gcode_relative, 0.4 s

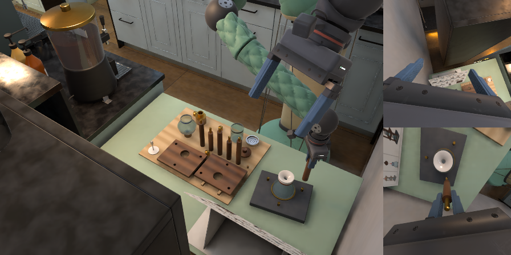R 734 297 205, 0 0 -100, -79 -61 1, 20. L 1131 298 773, 56 -20 -81, -40 -91 -6, 110. Camera 1534 449 1164, -53 -46 -72, -60 80 -7

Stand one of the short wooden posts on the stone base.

T1 G91 G1 X-0.2 Y1.8 Z-23.0 A0.0 B0.0 C0.0 S0.2
T2 G91 G1 X0.3 Y-0.1 Z-0.2
